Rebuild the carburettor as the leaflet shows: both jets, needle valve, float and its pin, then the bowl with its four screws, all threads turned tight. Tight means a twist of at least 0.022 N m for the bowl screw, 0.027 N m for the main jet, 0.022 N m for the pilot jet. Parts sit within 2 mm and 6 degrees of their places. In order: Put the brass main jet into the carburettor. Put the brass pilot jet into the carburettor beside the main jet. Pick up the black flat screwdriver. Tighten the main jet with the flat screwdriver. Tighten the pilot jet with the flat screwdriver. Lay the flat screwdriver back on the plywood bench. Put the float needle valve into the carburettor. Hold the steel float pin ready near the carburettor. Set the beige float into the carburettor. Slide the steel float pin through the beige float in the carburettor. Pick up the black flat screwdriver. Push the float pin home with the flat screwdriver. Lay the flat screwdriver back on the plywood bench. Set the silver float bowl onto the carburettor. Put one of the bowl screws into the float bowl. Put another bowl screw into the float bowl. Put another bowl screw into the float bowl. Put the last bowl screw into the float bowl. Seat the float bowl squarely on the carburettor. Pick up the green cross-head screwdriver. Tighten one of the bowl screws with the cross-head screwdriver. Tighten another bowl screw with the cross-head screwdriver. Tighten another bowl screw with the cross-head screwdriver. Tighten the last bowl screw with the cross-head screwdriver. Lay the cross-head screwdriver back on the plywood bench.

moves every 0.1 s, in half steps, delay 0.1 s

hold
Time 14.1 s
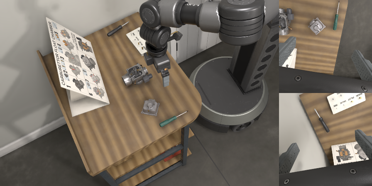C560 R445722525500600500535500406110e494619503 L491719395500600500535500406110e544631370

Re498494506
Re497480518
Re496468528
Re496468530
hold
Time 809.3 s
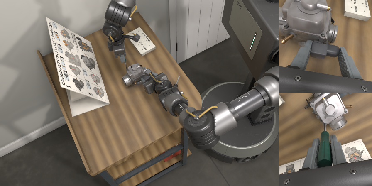C560 R448760444500600500515500401020e484678493 L474791437460557572587500549050e523719336

R500498498e504490499
R500492498e507484497
R500488500
R500490500500494500500
R500496500500454500500
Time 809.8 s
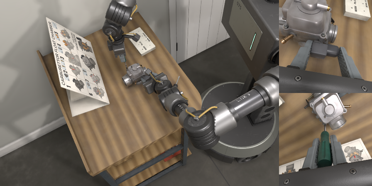C560 R448759444500600500515499401020e485676493 L474791437460557572587500549050e523719336

R503498496500408500500
R505498497500380502500
R505498497500376502500
R507500497500374500500
R505500497500374500500
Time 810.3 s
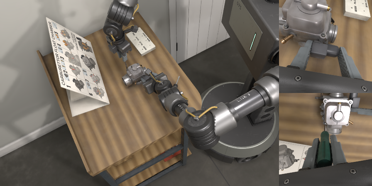C560 R449759444500600499582500443020e487671491 L474791437460557572587500549050e523719336

R507500497500374500500e505488497
R506498501500374502500e502492502
R508500503500372502500e499498508
R506500503500374500500e501496504
R506500503502374500500e502498502
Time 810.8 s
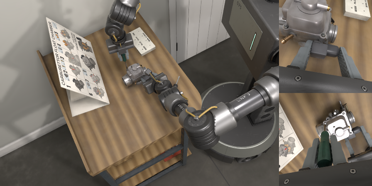C560 R451759443500600499589500545020e488669492 L474791437460557572587500549050e523719336

R503500505502374500500e499500504
R503500507500372502500e499500508
R503500507500374500500e501496508
R501500506500374500500e499500508
R499498506500372500500e499500506
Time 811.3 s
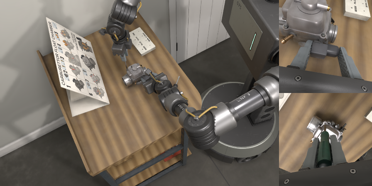C560 R451759445500600500504500600020e488669493 L474791437460557572587500549050e523719336

R497498506500374500500e501498504
R497500506500374500500e499500504
R497500506500374500500e500500502
R495500503500372500500e500500502
R493500503500374500500e498504500
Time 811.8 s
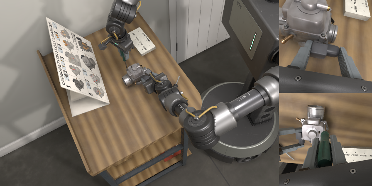C560 R451759446500600500414500551020e488669494 L474791437460557572587500549050e523719336

R494498501500382500500e498504500
R496500501500422500500
R498500500500464500500
R500500500
hold
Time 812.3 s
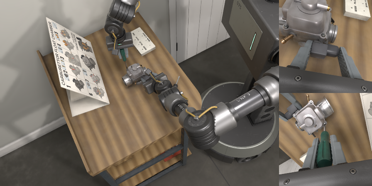C560 R450759446500600500401500486020e487669493 L474791437460557572587500549050e523719336

R500502500
R500504500
R500506500
R500508500
hold
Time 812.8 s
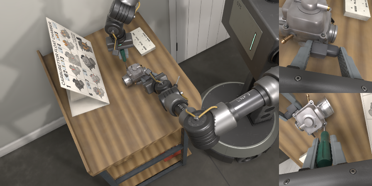C560 R450760446500600500401500486020e487670493 L474791437460557572587500549050e523719336

hold
hold
R502502498500546500500
R504504499500594500500
R507504497500624500500
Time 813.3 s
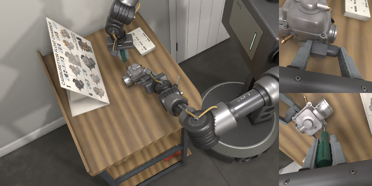C560 R450760446500600500401500514020e486672494 L474791437460557572587500549050e523719336

R505504497498628500500
R505504495498628500500e493516505
R503504494498628500500
R503504492500628500500e501502496
R501504492500628500500e499504494
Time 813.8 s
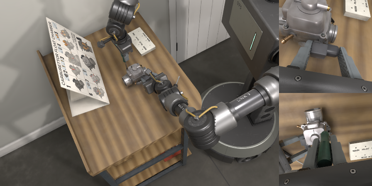C560 R451761445500600500455500589020e485675495 L474791437460557572587500549050e523719336

R499504492500628500500e501500492
R499504492500628500500e501500494
R497504493498626500500e499502494
R495504493500628500500e501502494
R495504495500628500500e499506494
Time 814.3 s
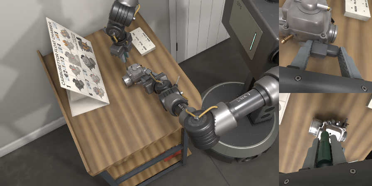C560 R451761444500600500566500575020e485676493 L474791437460557572587500549050e523719336

R495504495500626500500e499506496
R494504497500628500500e498506498
R492502499500626500500e501502496
R494502499500628500500e500502498
R494502501500628502500e500500500
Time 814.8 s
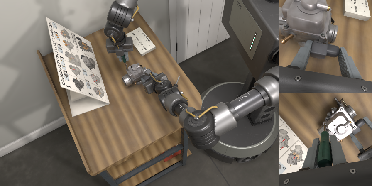C560 R449761443500600500598500479020e485676492 L474791437460557572587500549050e523719336

R493502503500628502500e499502506
R495502503498626500500e499500506
R495502505498626500500
R497502504500618500500
R497502504500578500500
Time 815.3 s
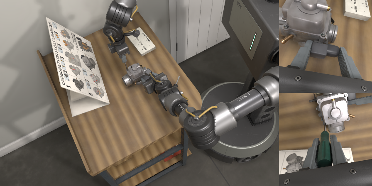C560 R448761444500600500538500408020e485677492 L474791437460557572587500549050e523719336

R500502502500536500500
R500502500
hold
R500496498e504488499
R500490498e507482497
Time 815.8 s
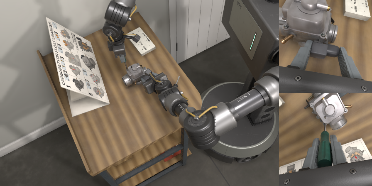C560 R448761444500600500514500401020e484679493 L474791437460557572587500549050e523719336

R500488500e509478497
R500490500500492500500e507484497
R500496500500452500500e509480497
R503498496500408500500
R505500497500380500500
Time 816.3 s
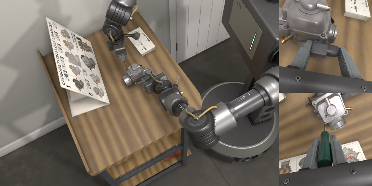C560 R448759444500600500533500405020e485675492 L474791437460557572587500549050e523719336

R505498495500374500500
R505498497500372500500
R507498497500374500500e507486497
R506500499500372500500e501496504
R506500501500374500500
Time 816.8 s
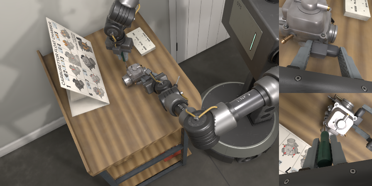C560 R450759443500600500598500482020e488670490 L474791437460557572587500549050e523719336

R506500501500372500500e501496504
R506498501500374500500e501498506
R505500505500374500500
R503500505500374500500e501498508
R503500507500372500500
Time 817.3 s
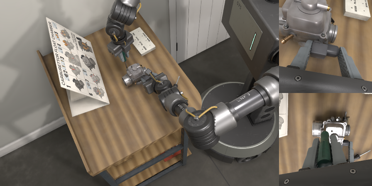C560 R451759444500600500554500584020e488669492 L474791437460557572587500549050e523719336

R503500507500372500500e498500510
R501500506500372500500e498500510
R499498506500374500500e496504509
R499500506500374500500e499500506
R497500506500372500500e499502504
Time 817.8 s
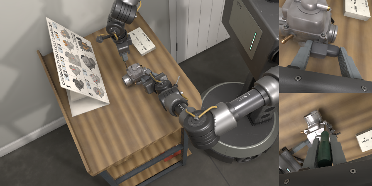C560 R451759445500600500453500588020e488669493 L474791437460557572587500549050e523719336

R497500504500372500500e499502504
R495498503500374500500e500500502
R493500503500374500500e498504502
R494500501500380500500
R496500501500422500500
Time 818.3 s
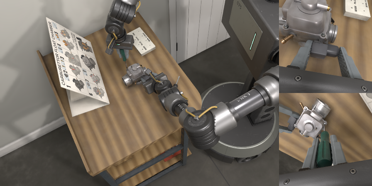C560 R450759446500600500401500511020e487669494 L474791437460557572587500549050e523719336

R498498500500464500500
R500500500
hold
R500502500
R500502500
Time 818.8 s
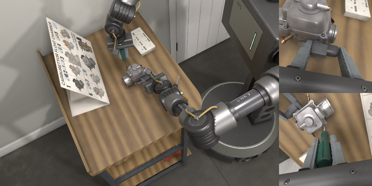C560 R450759446500600500401500486020e488668493 L474791437460557572587500549050e523719336

R500506500
R500508500
R500508500
hold
hold
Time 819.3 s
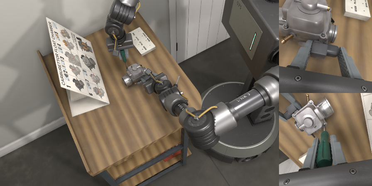C560 R450761446500600500401500486020e487669493 L474791437460557572587500549050e523719336

hold
R502502498500546500500
R504502499500594500500
R505502497500624500500
R505502497498626500500
R505502495498626500500
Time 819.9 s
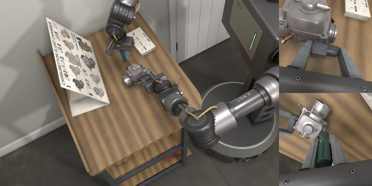C560 R450761446500600500410500545020e485674494 L474791437460557572587500549050e523719336

R505502495498628500500e493516505
R503502492500628500500e500502498
R501502492500628500500e503496494
R499502492500626500500e501500494
R499502492498626500500e499502492
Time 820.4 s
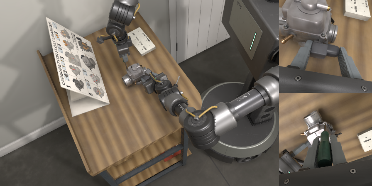C560 R451761445500600500497500600020e485675494 L474791437460558572587500549050e523719337

R497502493498626500500e499504496
R497502493500626500500e501502494
R495502495500626500500e499506496
R495502495500624500500e499504494
R494502497500626500500e501500496
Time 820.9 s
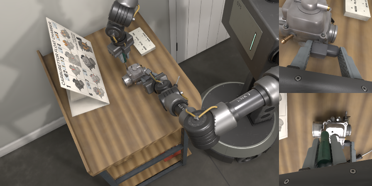C560 R451761443500600500580500560020e485676493 L474791437460557572587500549050e523719336

R494502499500626500500e500502498
R494502501500628500500e500502500
R494502501498626500500e498506502
R493502503500626500500e500504502
R495502503500628500500e500500502
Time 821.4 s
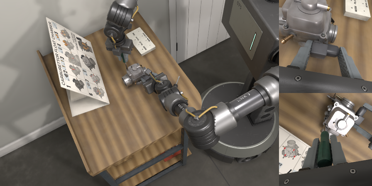C560 R449761443500600500592500460020e485676492 L474791437460558572587500549050e523719336

R495502505500628500500
R497502506500620500500e494514509
R497502504498582500500
hold
hold
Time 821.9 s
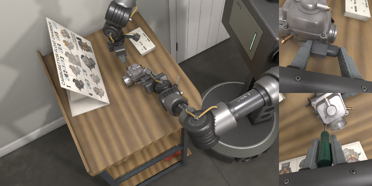C560 R448761444500600500516500401020e484678493 L474791437460557572587500549050e523719336

hold
R500496500
R500490500
R500488500
R500490498500492500500e507484495
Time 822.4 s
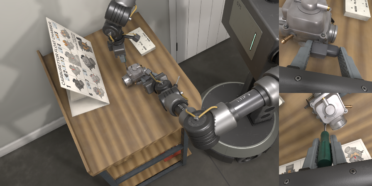C560 R448760444500600499515499401020e484678493 L474791437460557572587500549050e523719336

R502494498500452500500e509476494
R503496496502408500500
R505498497500382500500
R505500497500374502500
R507500497500374500500
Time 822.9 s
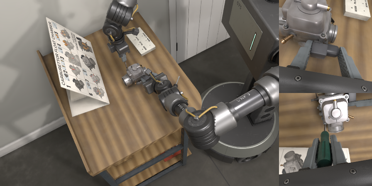C560 R449759444500600500562500421020e486673491 L474791437460557572587500549050e523719336

R507498497500374500500
R506498499500374500500e504490499
R506500501500374502500
R506500503500374500500e501498508
R506500503500372500500e499500506
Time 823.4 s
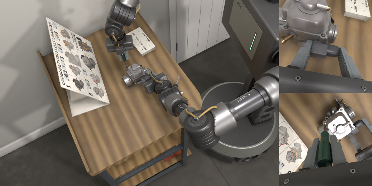C560 R450759443500600500599500515020e488669491 L474791437460557572587500549050e523719336

R506500503500374500500
R503500505500374500500e501496506
R503498505500372500500e499502508
R503500507500372500500
R501500506500372500500e501498506
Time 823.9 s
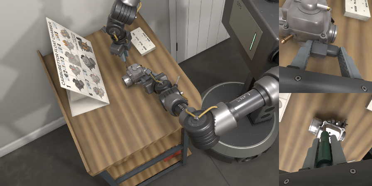C560 R451759444500600500523500597020e488669492 L474791437460557572587500549050e523719336

R499498506500374502500e499500508
R497498506500372502500e496504509
R497500508500374500500e499500504
R495500505500372500500e498502502
R495500503500374500500e500500500
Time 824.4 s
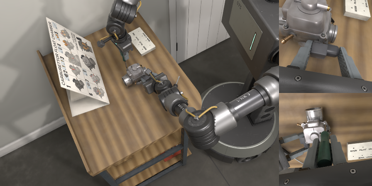C560 R451759446500600500426500567020e487669494 L474791437460557572587500549050e523719336

R496500501500374500500e498504500
R496500501500382500500
R496500501500420500500
R498498500500464500500
R500500500
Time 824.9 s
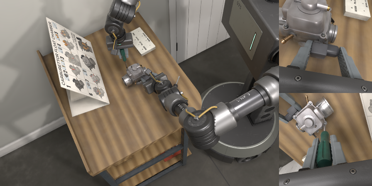C560 R450759446500600500401500486020e488668493 L474791437460557572587500549050e523719336

hold
R500502500
R500502500
R500506500
R500508500
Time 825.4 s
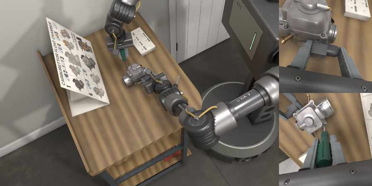C560 R450759446500600500401500485020e488669493 L474791437460557572587500549050e523719336

R500508500
hold
hold
hold
R502500498500546500500
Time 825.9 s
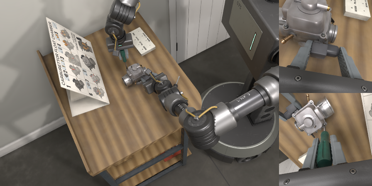C560 R450761446500600500401500485020e487669493 L474791437460557572587500549050e523719336

R504502499500594500500
R505502497500622500500
R505502497498626500500
R505502495498626500500
R503502494500628500500e495514503
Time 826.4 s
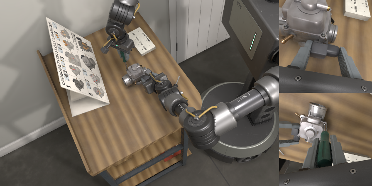C560 R451761446500600500429500570020e485675495 L474791437460557572587500549050e523719336

R503502492500626500500e501500496
R501502492500628500500e501500496
R499502492500628500500e501502496
R497502493498628500500e499504496
R497502493500626500500e501502496
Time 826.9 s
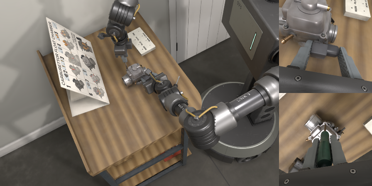C560 R451761444500600500527500596020e485676494 L474791437460557572587500549050e523719336

R497502493500628502500e501498494
R495500493500628500500e501502494
R495500495500626500500e501502494
R492500497498628500500e499504496
R492502499500626502500e500502500
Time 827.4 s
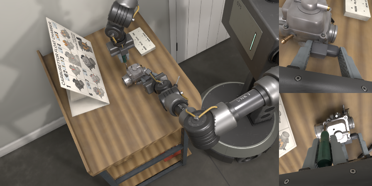C560 R450761443500600500597500523020e485676492 L474791437460557572587500549050e523719336

R494500501500628500500e500502500
R494500501500626500500e500502502
R493500503498626500500e497504504
R495502503500626500500e501498504
R495502505500628500500
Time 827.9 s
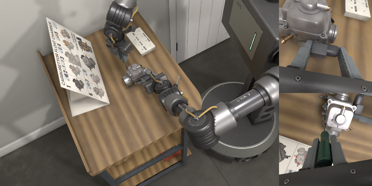C560 R449761444500600500567500426020e485676492 L474791437460557572587500549050e523719336

R497500504500620500500e494512509
R497500504500580500500
hold
R500500500
R500500500500500502500
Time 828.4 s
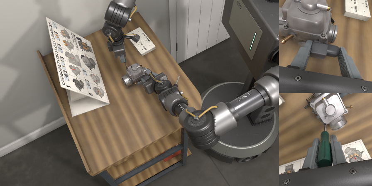C560 R448761444501600500516500401020e484678492 L474791437460557572587500549050e523719336

R500494500
R500488500
R500488500
R500492500500492500500
R502496498500454500500
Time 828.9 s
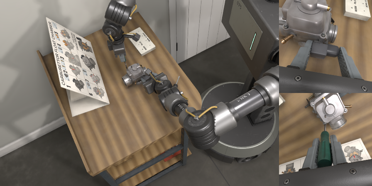C560 R448759444500600500516500401020e484677493 L474791437460557572587500549050e523719336

R503498496500408500500
R505498497500380500500
R505500497500374500500
R505498497500376500500
R507500497500374500500e514472490
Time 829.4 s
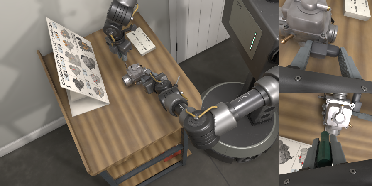C560 R449759443500600500589500454020e486673492 L474791437460557572587500549050e523719336

R506498499500374500500e511478494
R506500499500372500500
R506498501500374500500e501496504
R506500503500372500500
R505500505500374500500e498500510
